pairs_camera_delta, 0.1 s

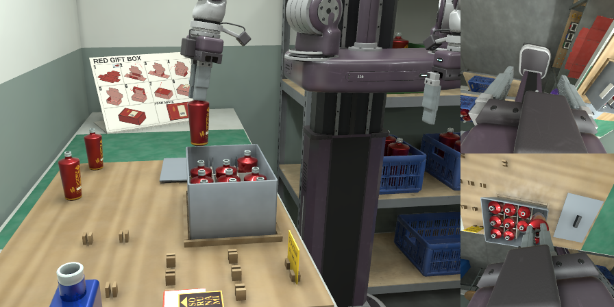R -71 -131 947, -15 96 25, -45 -29 84, 14. L 435 -73 833, 0 94 33, -99 4 -11, 94. Base. Camera 1277, 0 -94 -33

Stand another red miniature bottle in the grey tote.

R: position x=+0 y=+9 z=+3 grip=-14 | L: position x=+0 y=+0 z=+0 | base forward=+0 left=+0 turn_left=+0.0
